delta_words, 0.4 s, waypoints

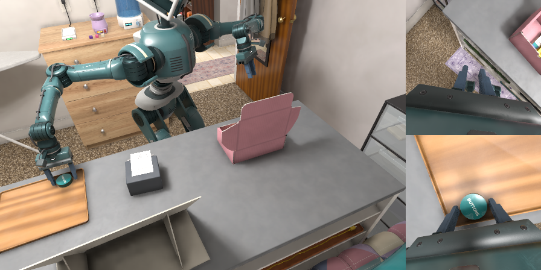R -558 787 653, 7 98 -20, -93 0 -36, 68. L 216 644 1160, 30 93 -22, -60 0 -80, 26. Base. Camera 805, -2 66 75, 100 3 0

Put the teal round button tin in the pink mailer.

R tipaway 0 close 24 B500500500
